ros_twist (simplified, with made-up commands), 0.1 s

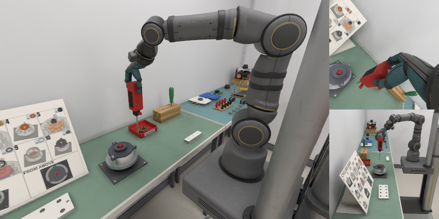R 411 190 299, 1 0 -100, 100 4 1, 36, tips 13 15 105, 18 63 105, 4 64 105. Base. Camera -71 489 453, 67 -63 -39, -68 -73 -1

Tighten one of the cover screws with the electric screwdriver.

twist: {linear: {x: -0.052, y: 0.084, z: -0.023}, angular: {x: 0.00, y: 0.00, z: 0.00}}
gripper: {position: 0.021}
thumb: {thumb_x: 0.000, thumb_y: 0.000, thumb_z: 0.000}
index: {index_x: 0.000, index_y: 0.000, index_z: 0.000}
middle: {middle_x: 0.000, middle_y: 0.000, middle_z: 0.000}
cmd_vel: {linear: {x: 0.000, y: 0.000}, angular: {z: 0.00}}
